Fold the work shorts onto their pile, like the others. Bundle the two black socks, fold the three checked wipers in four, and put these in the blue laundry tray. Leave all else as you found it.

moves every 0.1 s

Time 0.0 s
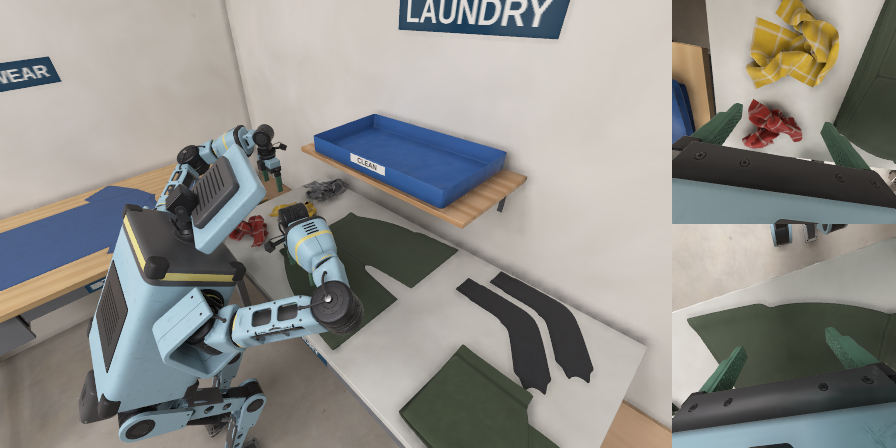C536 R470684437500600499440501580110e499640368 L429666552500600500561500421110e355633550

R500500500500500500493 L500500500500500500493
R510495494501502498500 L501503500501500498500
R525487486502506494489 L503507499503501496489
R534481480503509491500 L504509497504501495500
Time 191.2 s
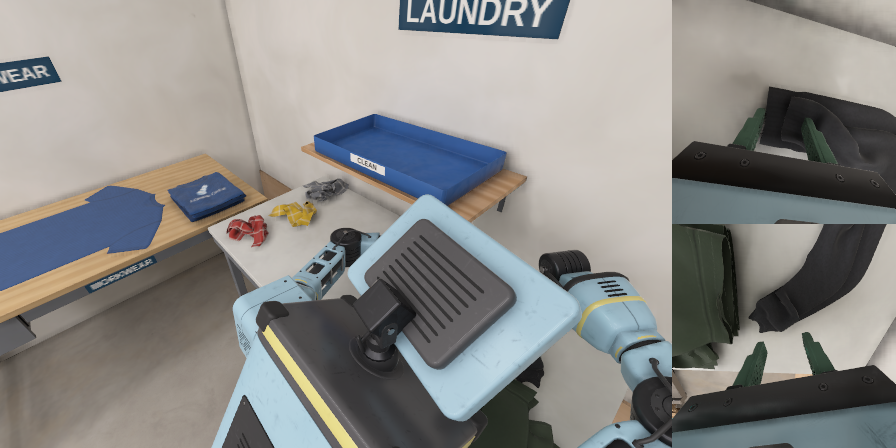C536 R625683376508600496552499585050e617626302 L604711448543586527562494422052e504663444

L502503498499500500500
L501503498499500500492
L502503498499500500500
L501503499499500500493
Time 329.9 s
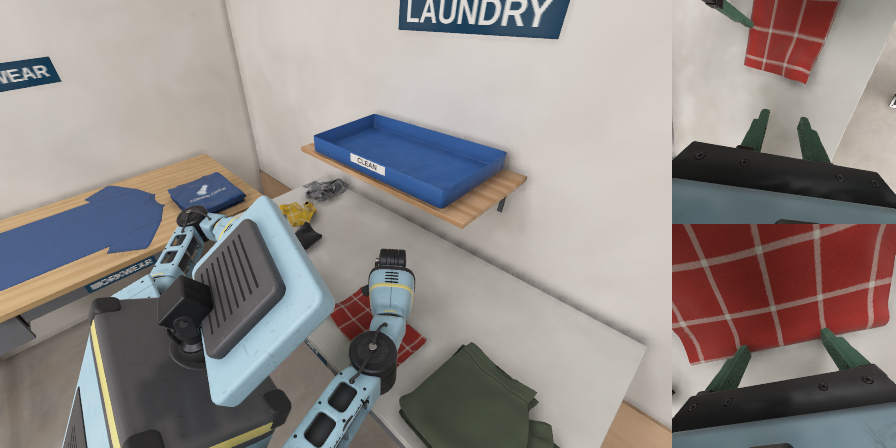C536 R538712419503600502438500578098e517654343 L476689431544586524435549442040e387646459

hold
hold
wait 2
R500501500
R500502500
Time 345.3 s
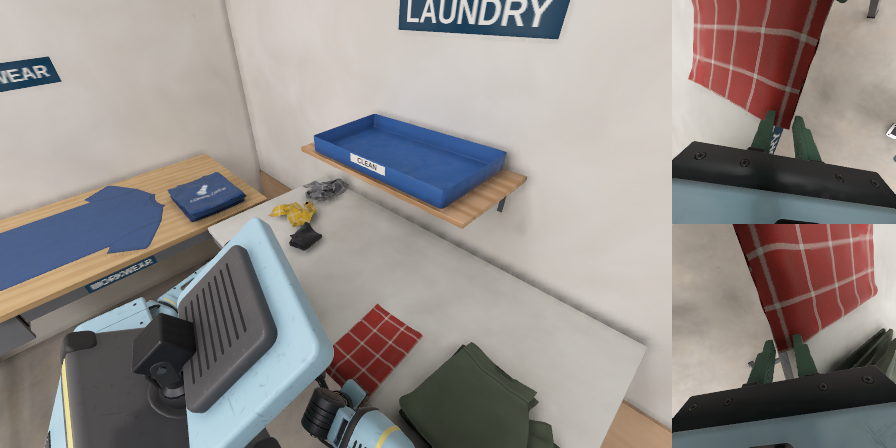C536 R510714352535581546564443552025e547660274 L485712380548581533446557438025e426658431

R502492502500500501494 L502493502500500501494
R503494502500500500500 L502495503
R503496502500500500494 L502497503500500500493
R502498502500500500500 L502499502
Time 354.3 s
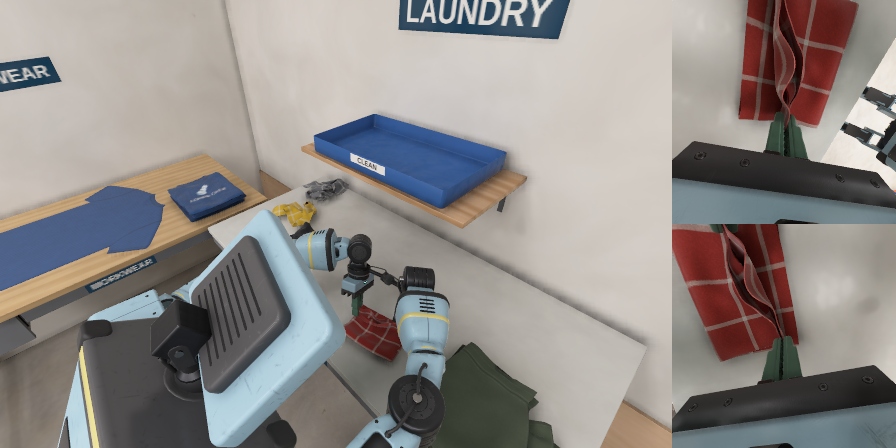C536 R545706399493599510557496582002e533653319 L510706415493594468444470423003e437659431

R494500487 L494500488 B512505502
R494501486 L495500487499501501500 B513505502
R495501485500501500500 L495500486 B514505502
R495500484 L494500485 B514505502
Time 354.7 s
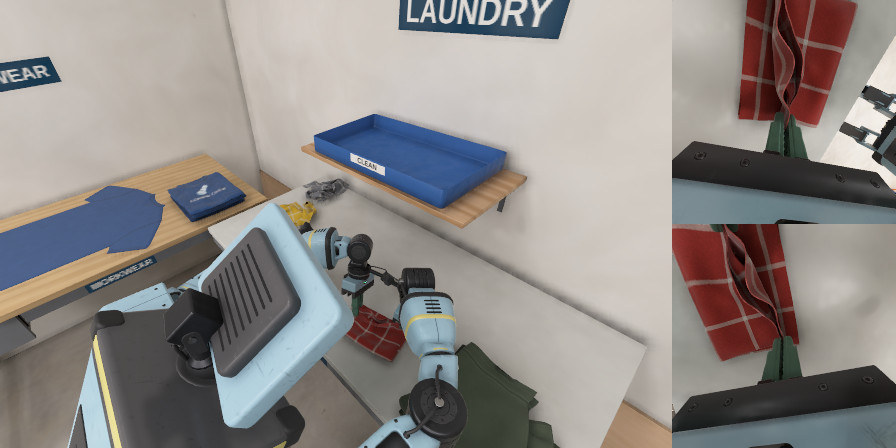C536 R545706399493599511557495582002e542653317 L510706415492594468444469423003e438660438

R494500484 L493500485 B515505503
R493500484 L493500485500501500500 B515505503
R494500484499501501500 L494500484 B515505503
R494500483 L494500483e497498502 B515505502
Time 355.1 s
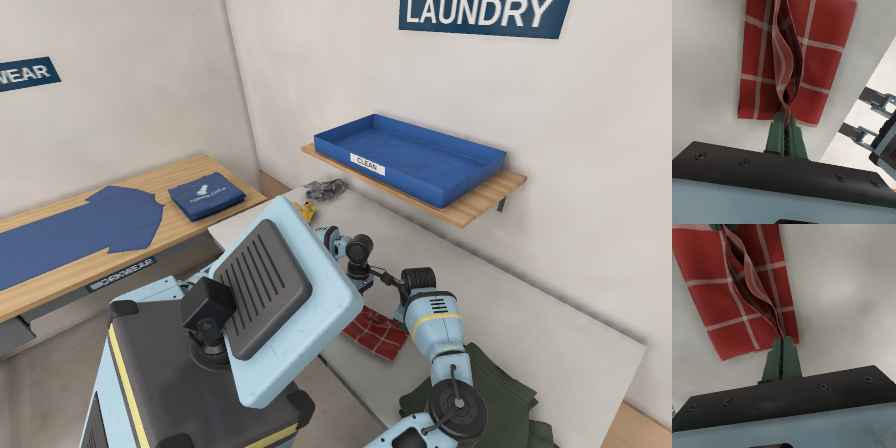C536 R545706399493599510557496582002e550653317 L510706415492594468444469423003e439661445

R493500483e508496486 L494500484 B516506502
R493500483 L493500484 B516506503
R494500483 L493500484499501500500 B516506503
R494501483499501500500 L494500484 B516505503
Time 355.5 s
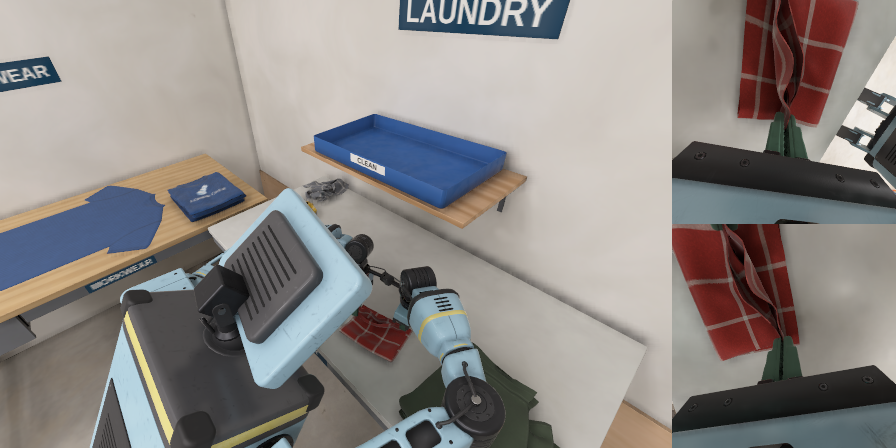C536 R545706399493599510557496582002e557652317 L510706415493594468444469423003e440661452

R494500483 L494500484 B515505502
R494500483 L494500485500501501500 B515505502
R493500484 L494500485 B514505502
R494501486 L494500485 B514505503
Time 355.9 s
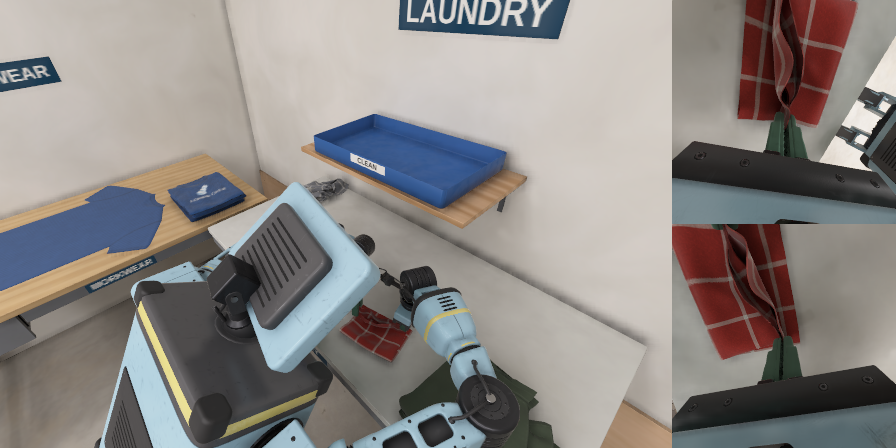C536 R545706399493599510557496582002e563652318 L510706415492594468444469423003e443661458

R495501486500501500500 L494500486 B513505503
R495500486 L495500487 B512504502
R495500487 L495500488499501500500 B512504502
R496500488 L496499489 B511504502
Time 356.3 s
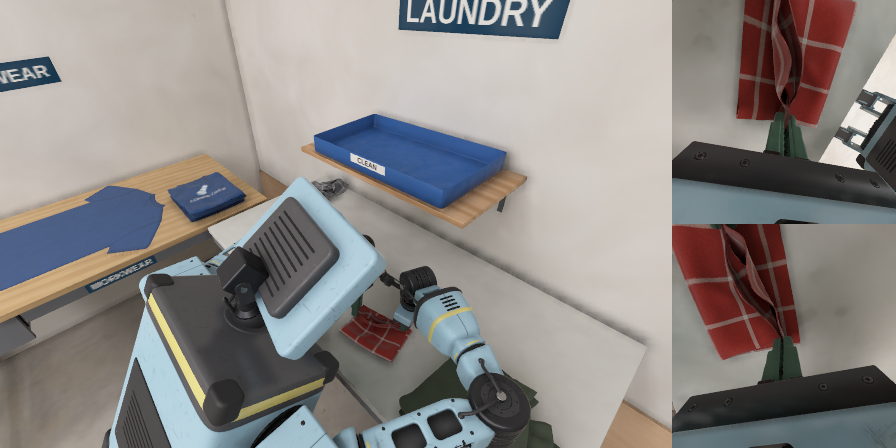C536 R545706399493599511557495582002e568652319 L510706415492594468444469423003e444662463

R496500490 L496500491 B510504502
R496500491 L496500491 B509503501
R497500491 L497500491e501496500 B508502501
R498500492 L498500492e501496500 B506502501
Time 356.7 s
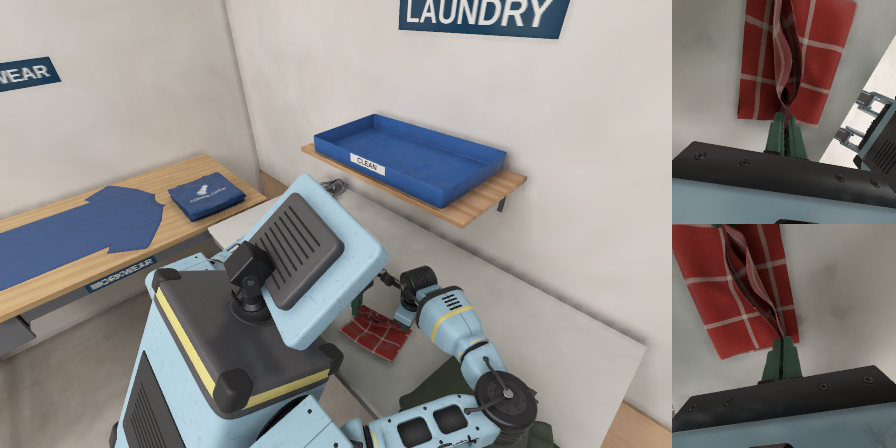C536 R545706399493599510557495582002e571653320 L510706415492594467444469423003e446662467

R498500494 L498499494500501500500 B505502501
R497500496499501500500 L497500496 B504502501
R498500497 L498500497 B503501501
R499500498 B502501500
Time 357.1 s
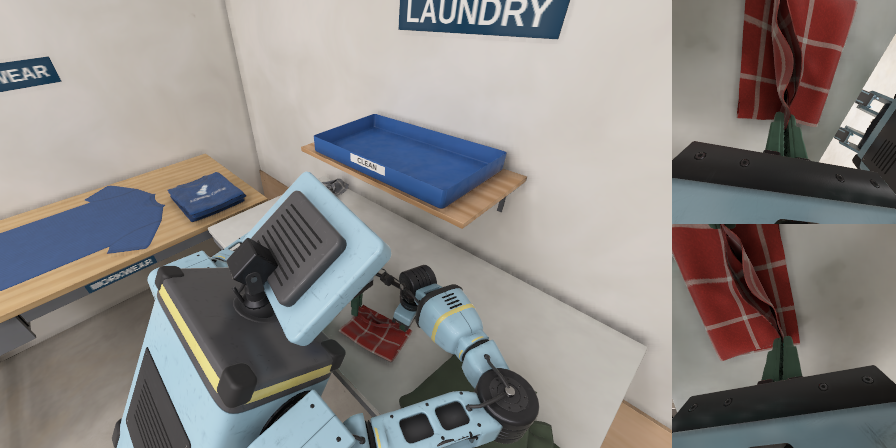C536 R545706399493599510557496582002e572653321 L510706415492594467443469424003e447661469

R500500498
hold
R500500500
hold
hold
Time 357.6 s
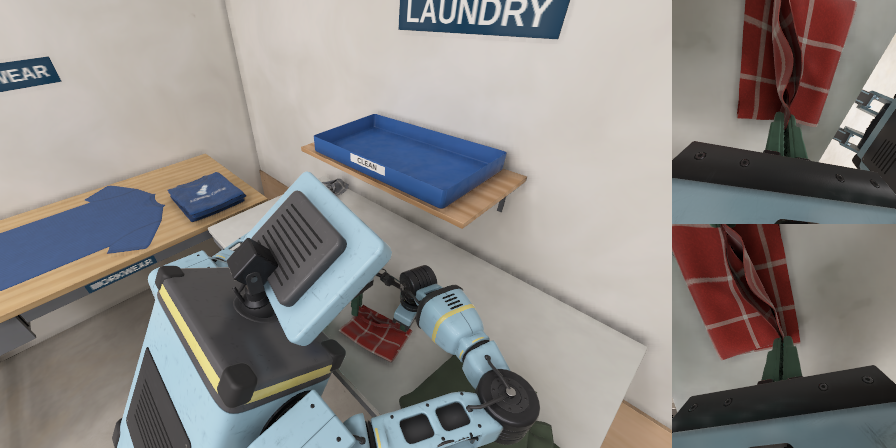C536 R545706399493599510557496582002e572653321 L510706415492594468443469424003e447661469

R501501501495499504500 L500500502497501502500
R501501502490499507500 L501501504494501504500
R501501504488499508500 L502502505493502504500
R501502504488498508500 L502502504494502504500
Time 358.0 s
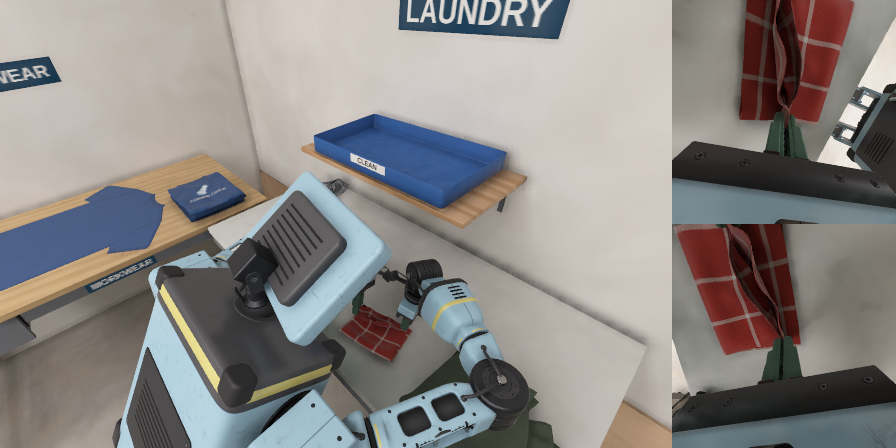C536 R546707400483598496555514582002e571653326 L511706417486591460443460428003e447663469

R501503502488498508500 L501503503494502504500
R501503502488499508500 L501504503494501504500
R501504502488499508500 L502504503493501505500
R501506502488498508500 L502505503493502505500
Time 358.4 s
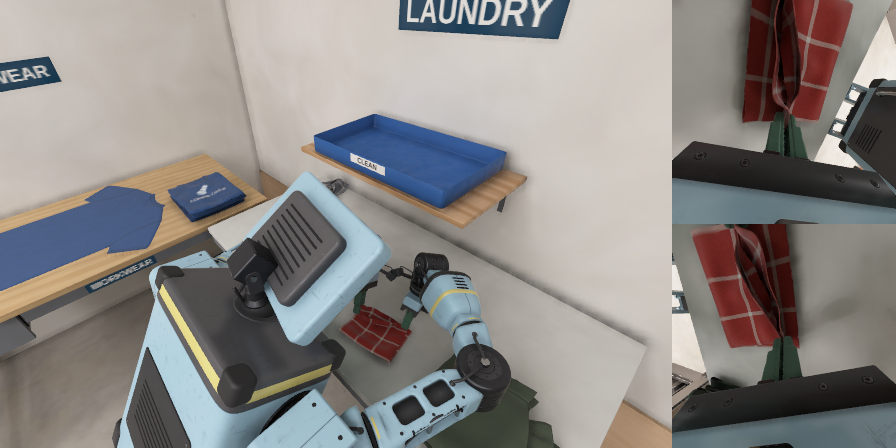C536 R546708401470593478550535579002e567655335 L511708418479585452445449434003e449666467

R501508502488498508500 L502506503493502505500
R501509502489498507500e488503521 L501506503494501504500
R500506501493499504500e492499514 L501504501496500502500
hold
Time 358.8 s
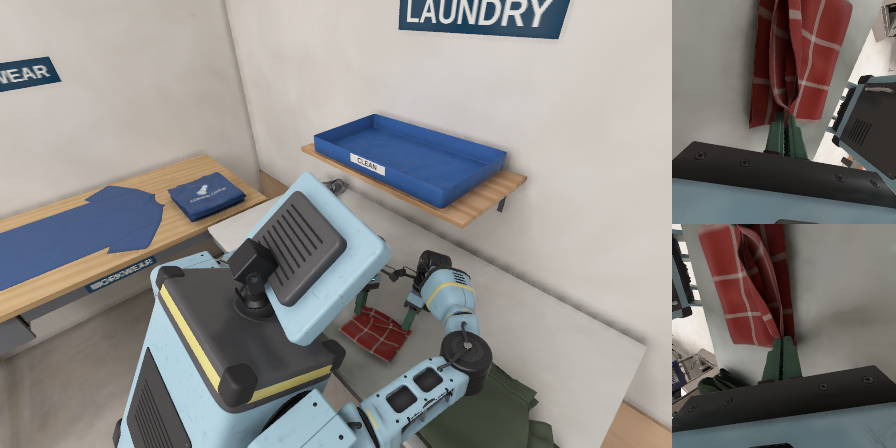C536 R546711401463586465545550574002e563657344 L512709419474580446447441438003e451670466

R500501500500500500500
hold
hold
hold
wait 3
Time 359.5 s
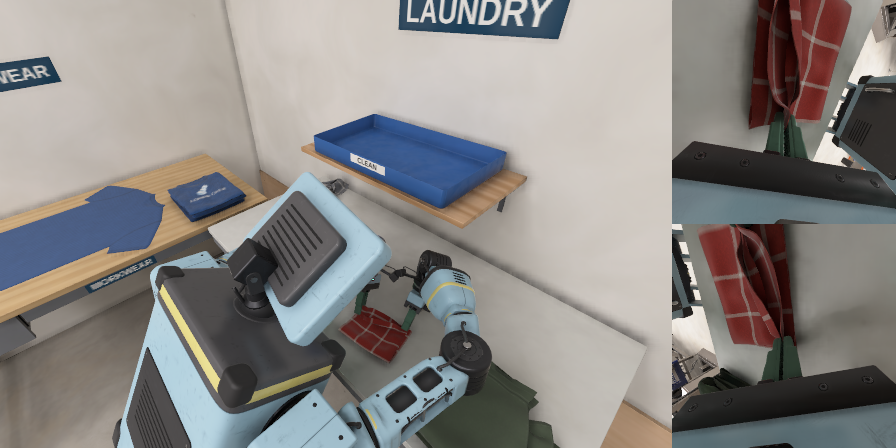C536 R546711401462586465545550574002e563657344 L512709419475580446447442438003e451669466

R500500500500500500510 L500500501500500501510
R501499501500500500515 L500499501500500501514
R501498501 L501497501
R502497502 L502498503
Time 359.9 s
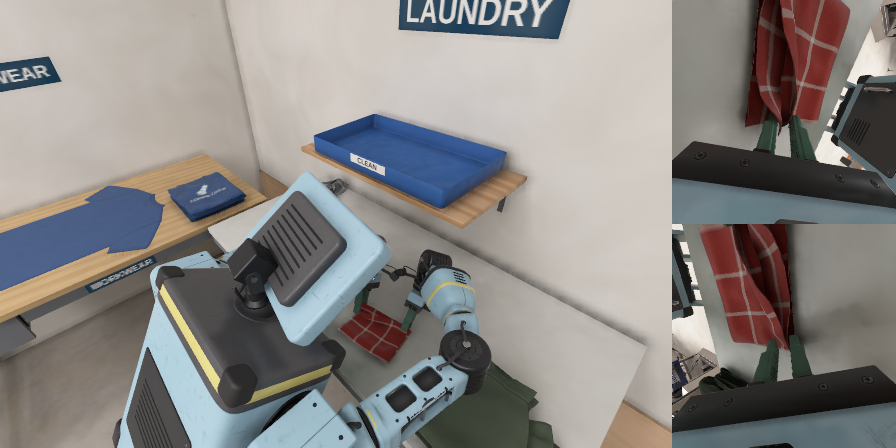C536 R547710402462586465545550574017e562657345 L512709419474580446448441438017e451669466

R505495505 L505496509
R507494507501500500503e496492507 L507494515501500499503
R508493508 L507493517
R507493507502501498500 L506493516502501498500
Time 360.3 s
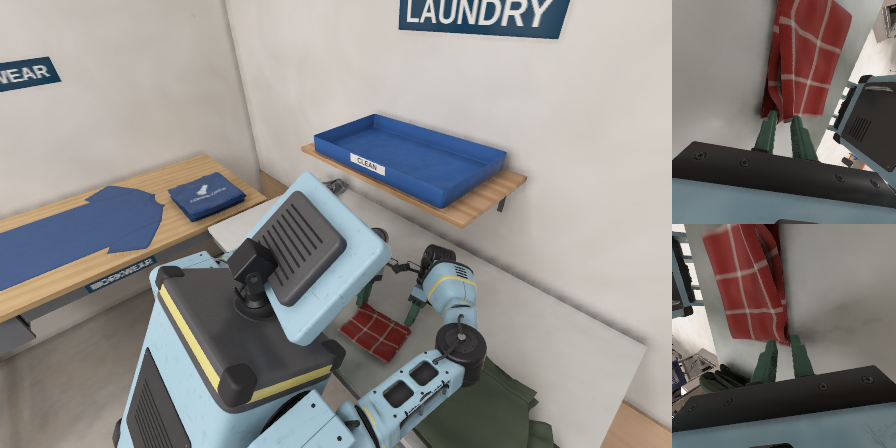C536 R550708405462586466545549574020e561654347 L515706426475581447447442438020e452667465

R505493505506502495500 L503493513506501495500e497487504
R504492502510504493504 L499493509511500492504
R503492499511505491500 L497492507513500491500
R503491497512505491500 L497492506513501491500
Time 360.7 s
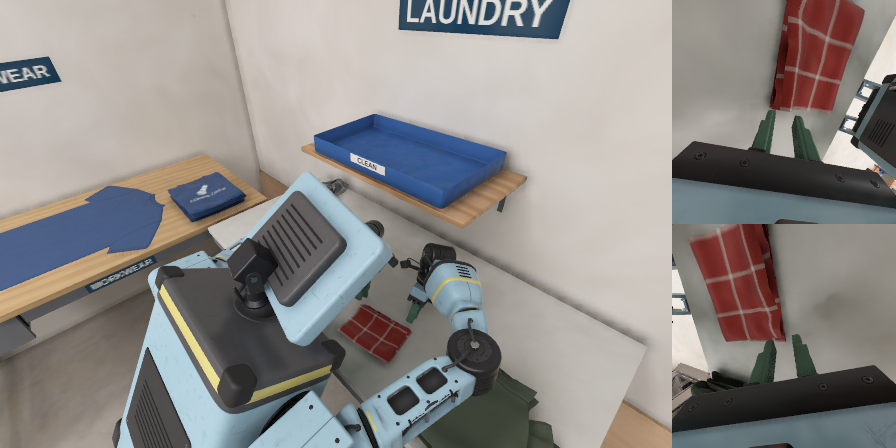C536 R551705405470593478553535577024e564651341 L515703429483589458441457431024e449662468

R504491496512504491500 L497491506513501491500
R504490494512504492504 L497490505513501491504
R502489491512504492500 L496489504512501490500
R501488488511505491500 L495488503512500490500
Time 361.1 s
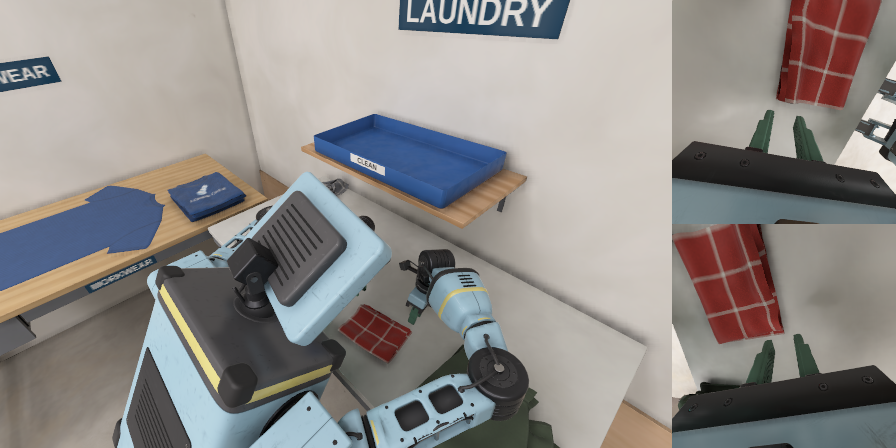C536 R553700402485599499562510578028e570647328 L513698432499598479435483426028e444656471

R499487486511505491500 L495487501512500491500
R498488485511504492500 L495487500512501492500
R499493489507502496500 L497492499508501495500e494488502
R500498496502501499503
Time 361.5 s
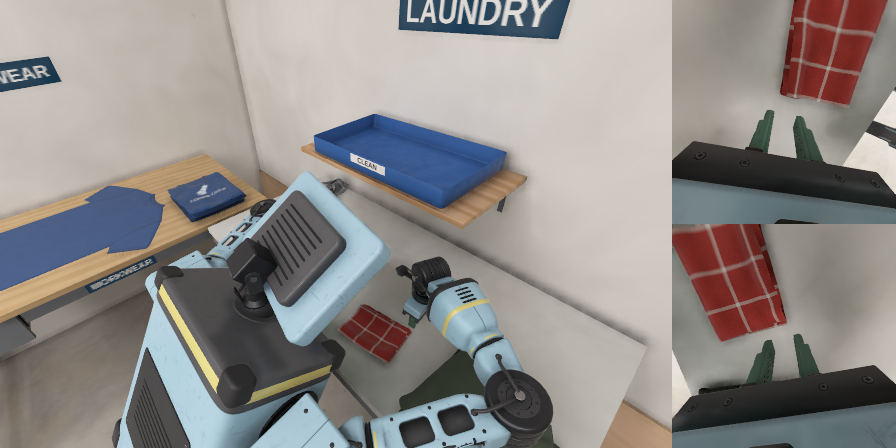C536 R552695397495599513566494575029e572643316 L512694432509599493434501425028e440651473

L500501501
hold
hold
hold
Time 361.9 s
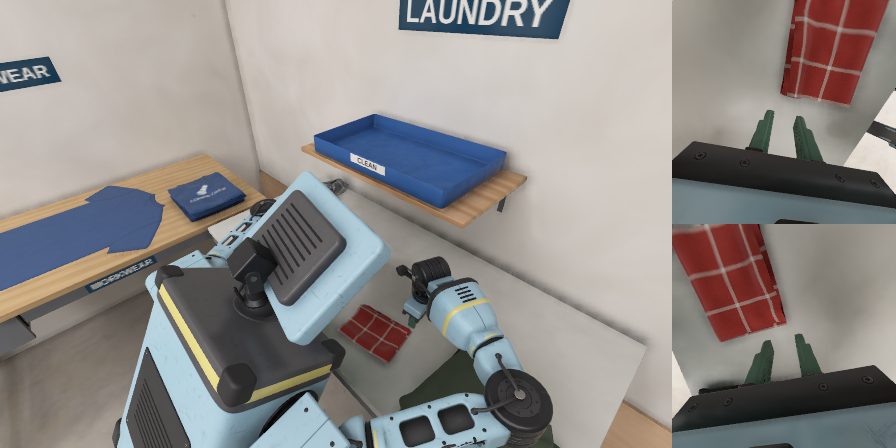C536 R552696397495599512567494574031e572643316 L511694432508599493434500425028e440651473

R496499500500507500500 L498498499500496500500
R493499501499514500500 L496497499501492500500
R491499501499517500500 L496497499501490500500
R491499500499517500500 L496497499501490501500
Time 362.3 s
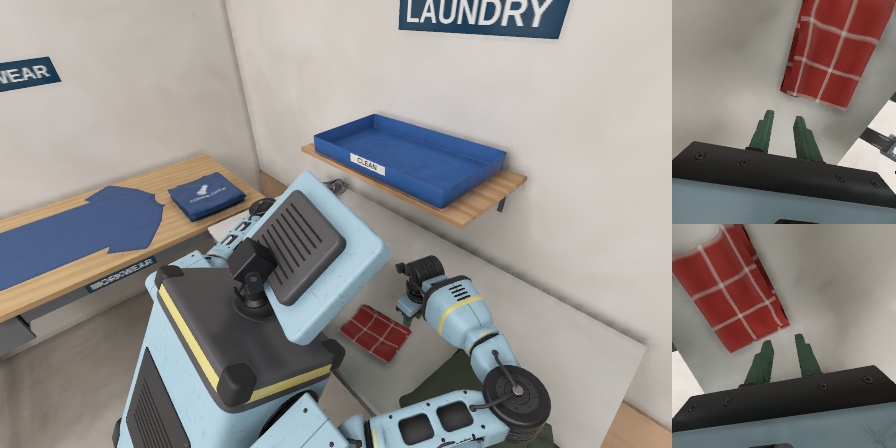C536 R549695397497599512580495559031e572642317 L510693431509599495443501418028e439650473

R491498500499517500500e498493504 L496496499501490501500
R491498500499517500500e498493504 L496497499501490500500
R491499500499517501500e498494504 L495497500501490500500
R491499501499516501500 L495497500501491501500
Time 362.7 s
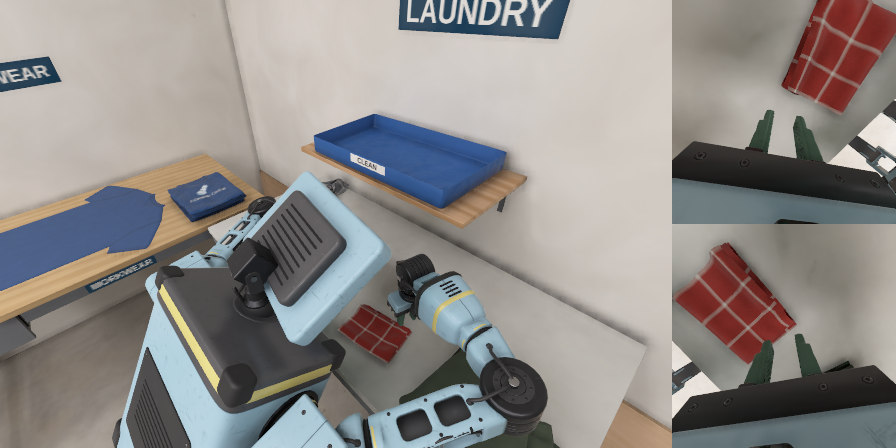C536 R545694398500599511593496537031e571640319 L508691431509600498456502410028e439649473

R491498501500516500500 L496497499501491501500
R492499500499517500497 L496497498501490501500
R492499500499517500500 L496496499502490500500
R491499500499517500500 L496497499502490500500
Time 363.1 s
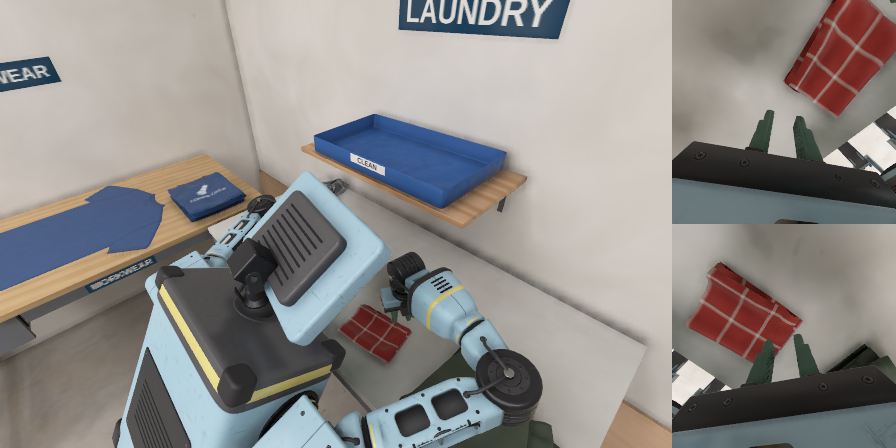C536 R541694398503599510599496512028e570638321 L506690431509600501470504405028e439647473

R491498500499517500500 L495497499501491501500
R491498500499516500500 L495497499501491501500
R491499500499516500500 L496497499501490500500
R491499500499517500500 L496497499501490500500
